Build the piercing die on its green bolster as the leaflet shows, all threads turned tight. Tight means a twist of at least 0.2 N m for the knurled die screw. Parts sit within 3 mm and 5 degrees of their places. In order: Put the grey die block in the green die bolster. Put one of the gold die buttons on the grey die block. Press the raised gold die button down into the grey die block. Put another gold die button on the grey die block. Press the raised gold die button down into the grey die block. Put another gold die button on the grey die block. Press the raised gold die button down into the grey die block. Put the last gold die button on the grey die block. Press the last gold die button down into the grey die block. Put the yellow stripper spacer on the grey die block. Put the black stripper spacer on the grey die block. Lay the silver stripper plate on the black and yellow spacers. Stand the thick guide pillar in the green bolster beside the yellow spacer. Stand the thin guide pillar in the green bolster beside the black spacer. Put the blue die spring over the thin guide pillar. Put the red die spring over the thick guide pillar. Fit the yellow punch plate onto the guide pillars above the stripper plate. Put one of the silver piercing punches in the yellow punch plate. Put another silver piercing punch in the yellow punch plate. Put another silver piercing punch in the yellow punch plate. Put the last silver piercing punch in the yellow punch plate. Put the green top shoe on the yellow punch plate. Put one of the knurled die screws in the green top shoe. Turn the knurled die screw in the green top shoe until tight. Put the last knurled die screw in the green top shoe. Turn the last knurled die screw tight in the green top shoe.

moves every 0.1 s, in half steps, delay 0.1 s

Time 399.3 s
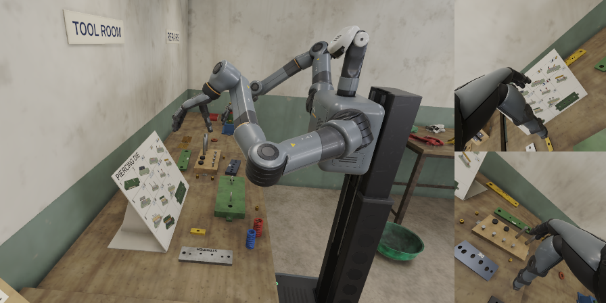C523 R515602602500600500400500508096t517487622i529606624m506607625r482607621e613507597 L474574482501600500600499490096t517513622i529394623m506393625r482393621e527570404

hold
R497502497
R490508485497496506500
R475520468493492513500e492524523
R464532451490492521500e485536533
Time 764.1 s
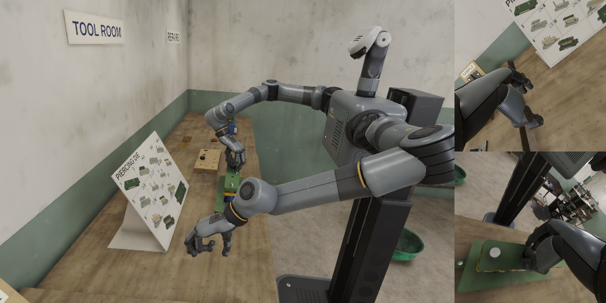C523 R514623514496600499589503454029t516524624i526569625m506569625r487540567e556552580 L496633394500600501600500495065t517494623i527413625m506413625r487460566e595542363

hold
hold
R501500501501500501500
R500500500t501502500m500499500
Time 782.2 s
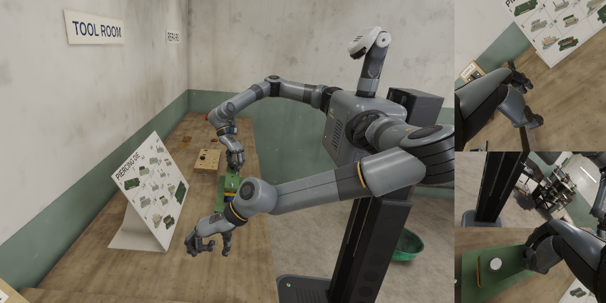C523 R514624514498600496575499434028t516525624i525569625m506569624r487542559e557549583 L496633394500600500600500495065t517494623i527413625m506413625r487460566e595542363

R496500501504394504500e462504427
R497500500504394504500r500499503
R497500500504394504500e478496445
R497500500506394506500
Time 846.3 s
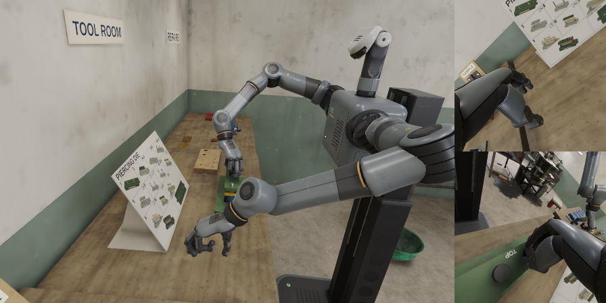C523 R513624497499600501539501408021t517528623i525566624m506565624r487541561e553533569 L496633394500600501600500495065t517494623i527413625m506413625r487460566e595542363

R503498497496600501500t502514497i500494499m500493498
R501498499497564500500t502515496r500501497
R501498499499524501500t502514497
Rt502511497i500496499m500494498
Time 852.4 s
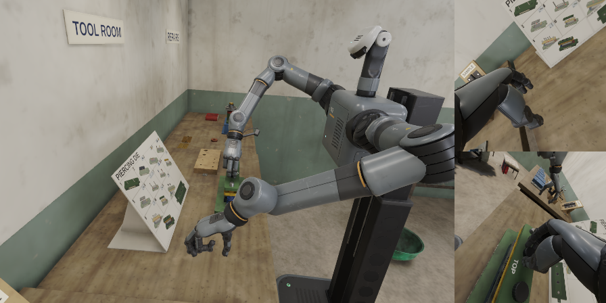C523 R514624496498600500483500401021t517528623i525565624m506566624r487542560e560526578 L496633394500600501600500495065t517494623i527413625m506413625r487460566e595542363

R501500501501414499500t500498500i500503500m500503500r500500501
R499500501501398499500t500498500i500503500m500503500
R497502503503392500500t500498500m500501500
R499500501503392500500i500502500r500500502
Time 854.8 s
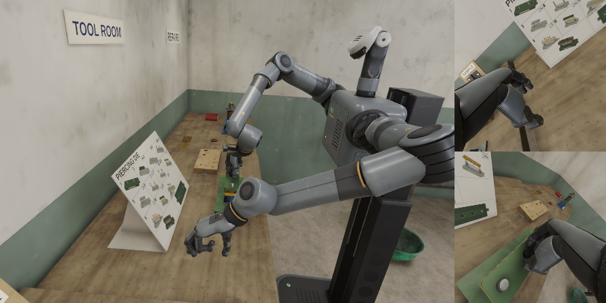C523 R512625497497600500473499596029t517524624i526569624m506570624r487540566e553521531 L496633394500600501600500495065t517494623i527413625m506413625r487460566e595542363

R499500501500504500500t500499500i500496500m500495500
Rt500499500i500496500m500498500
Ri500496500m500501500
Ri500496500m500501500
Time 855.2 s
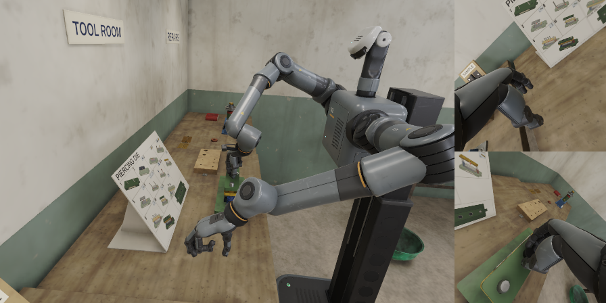C523 R512624497497600500475499597023t516525624i525564624m506565625r487540566e552521531 L496633394500600501600500495065t517494623i527413625m506413625r487460566e595542363

R503500500500502500500t500502500i500500501m500499500
R503500500499512499500t502515496i500495498m500492497r500500499
R501502501497548500500t503524492i499490496m500488495r500500497
R500502503497586500500t502525492i499488495
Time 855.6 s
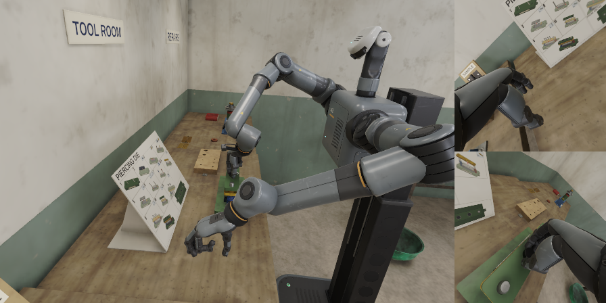C523 R512624497498600500479499598021t517526624i525563625m506565625r487540566e552522531 L496633394500600501600500495065t517494623i527413625m506413625r487460566e595542363

R500500503497604500500t503527490i499486495m500487495r500500497
R500500503497606500500t504531488i499484494m500485494r500500497
R503500503497604500500t505535485i499482493m500483492
R503500503496606501500t506538482i498480492m500481491r500500497e488536530
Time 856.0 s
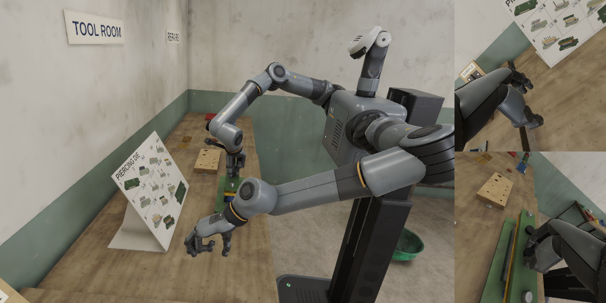C523 R512625497498600500547501588018t516529623i525562624m506564624r487540562e548532532 L496633394500600501600500495065t517494623i527413625m506413625r487460566e595542363

R503500503496606501500t507542479i498479491m500479490r500500497
R503500503496604501500
R503500500496606501500r500501498
R503500500497606500500t507540481i498480492m500480491r500501498
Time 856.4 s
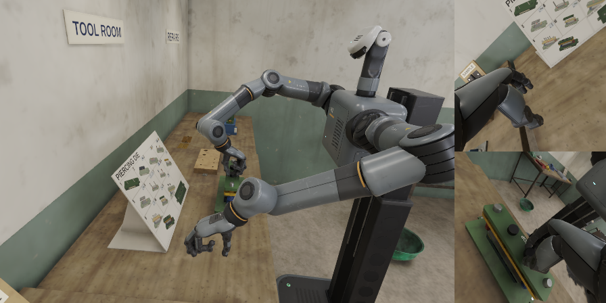C523 R513625498497600500592502539017t515529623i525561624m506564624r487540559e546539540 L496633394500600501600500495065t517494623i527413625m506413625r487460566e595542363

R503500500497606500500t508540480i498480491m500480490e510490576
R503500500497606503500t507535484i499483493m500483492r500501499
R501500499497608503500t507532486i499484494m500484493r500501499
R501500499496606501500t507536483i499482492m500482491
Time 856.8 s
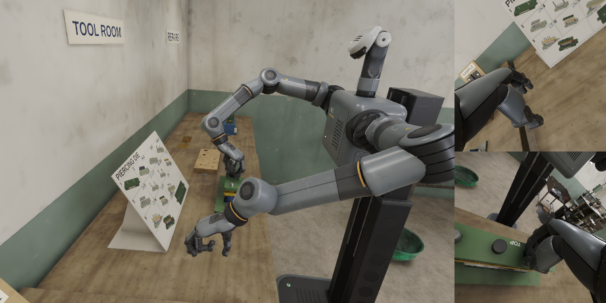C523 R513625498497600501592503462017t515529623i525561624m506564624r487541557e548538557 L496633395500600501600500495065t517494623i527413625m506413625r487460566e595542363

R501500499496606501500t507540480i498480491m500480490r500501499
R501500499497606503500t507542478i498479490m500479489
R500500497497606503500m500479490r500501500e540456550
R499498499497598503500
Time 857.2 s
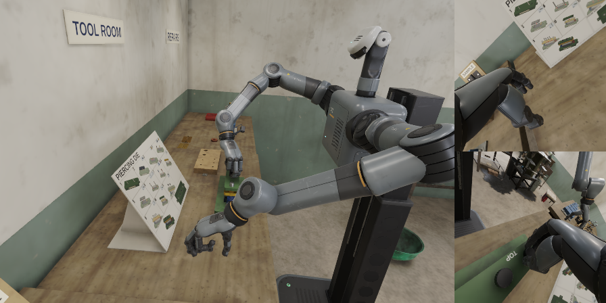C523 R514624497498600501528502404017t516529623i525561624m506564624r486543556e555532574 L496632395500600501600500495065t517494623i527413625m506413625r487460566e595542363

R499498499499560501500i498479491
R497498500499522501500
R499498501t508539481i498480492m500480490
Ri498479491
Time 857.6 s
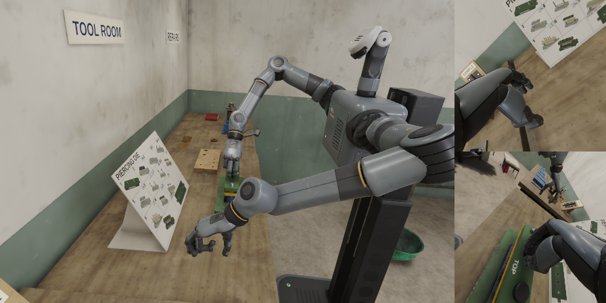C523 R514624496498600501482500402017t515529623i525561624m506564624r486543556e560526578 L496632394500600501600500495065t517494623i527413625m506413625r487460566e595542363

Rt507536483i498481492m500481491
Rt502516495i499492497m500492497
R501498499500496500500t499500500i500501500m500501500
R501498499500492500500t499499500
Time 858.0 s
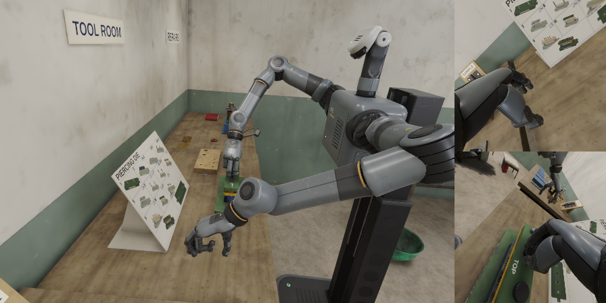C523 R514624496497600500482500402017t516529623i525562624m506564624r486543556e560526578 L496633394500600501600500495065t517494623i527413625m506413625r487460566e595542363

R501500499500488500500t500499500i500502500m500502500
R500500500503460500500t500499500i500502500m500502500
R500500503503422500500t500496499i500504500m500504500
R499500501503398500500t500496500i500505500m500504500r500499504
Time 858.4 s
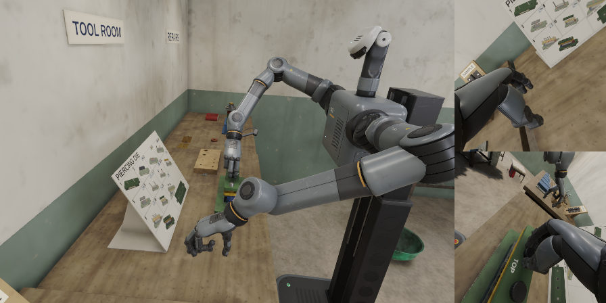C523 R514624496497600501496501400023t516526623i525564624m506567625r486543556e559528577 L496632395500600500600500495065t517494623i527413625m506413625r487460566e595542363

R499502501503392497500t501497500m500502500r500499505
R499502501504392499500t501500501r500499505
R499500501504394499500r500499505e463524411
R501500501504394499500r500499505
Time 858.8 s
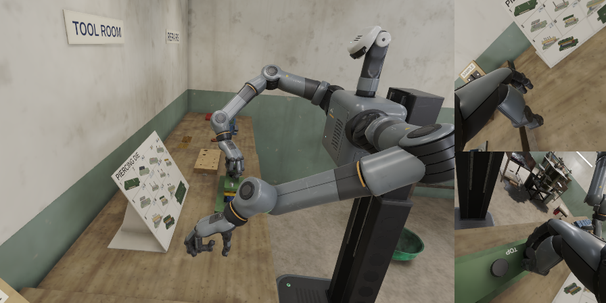C523 R513624497497600500567502425030t516523623i526569624m506570625r487542561e551536566 L496633395500600500600500495065t517494623i527413625m506413625r487460566e595542363

R500498500504392499500r500499504
R499500501504392499500r500499503
R499500501503394500500
R500500500503392500500
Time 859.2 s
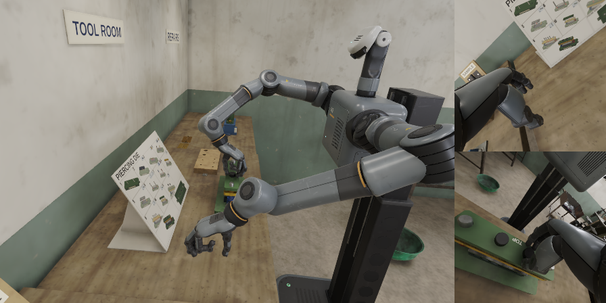C523 R513624497497600499600503494029t516524624i526569624m506570625r487541566e546540548 L496633394500600500600500495065t517494623i527413625m506413625r487460566e595542363

R499500499506392500500e506478431
R499500499506392500500
R499500499504394501500
R499500499504394501500
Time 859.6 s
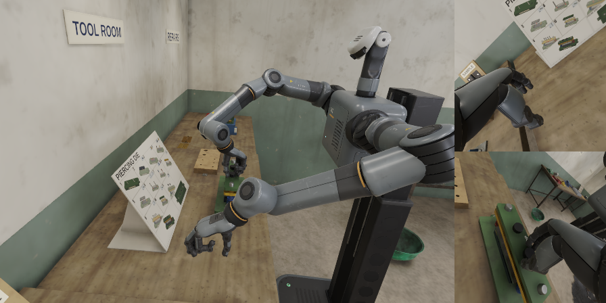C523 R513625497498600499574502567029t516524624i526569624m506570625r487540567e547537535 L496633394500600501600500495065t517494623i527413625m506413625r487460566e595542363

R499500499504394501500
R500498500504394499500
R501498499504396499500e520444500
R501498499503430500500
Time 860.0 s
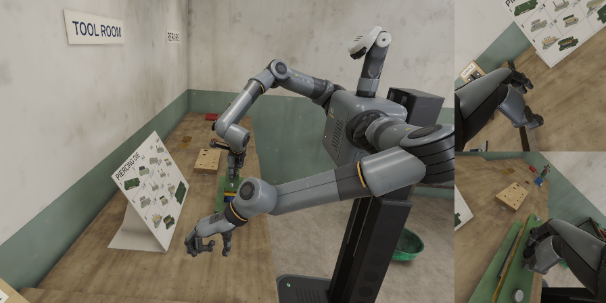C523 R512625497498600500505500600029t516524624i526569624m506570625r487540567e550527532 L496633394500600501600500495065t517494623i527413625m506413625r487460566e595542363

R501498499500472500500
hold
hold
R500502503500504500500t500503500m500498500
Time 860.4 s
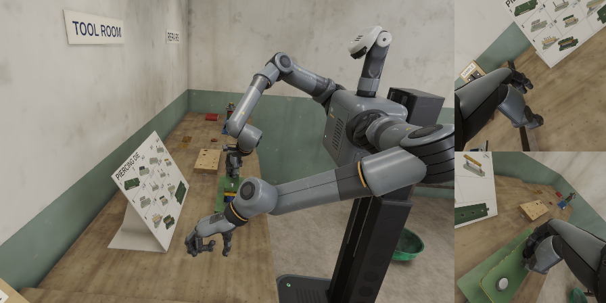C523 R512624496498600500472500596029t516524624i526569624m506570625r487540567e552521532 L496633394500600501600500495065t517494623i527413625m506413625r487460566e595542363

R501500501500506500500t500506500i500497501m500495500
R501500501m500495500
Rt500501500i500496500m500495500
Ri499494500m500495500
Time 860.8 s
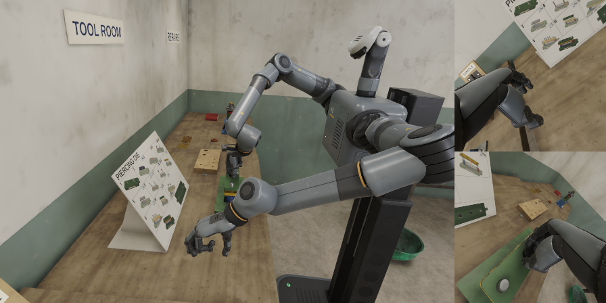C523 R512625497498600500475500597025t516527624i525568625m506567625r487540567e552522532 L496633394500600501600500495065t517494623i527413625m506413625r487460566e595542363

Ri499494500m500500499
R500500500500504500500i499494500
R500500500500514500500t501511497i500496498m500495498
R500500500500548500500t503528490i499488495m500486495r500500497
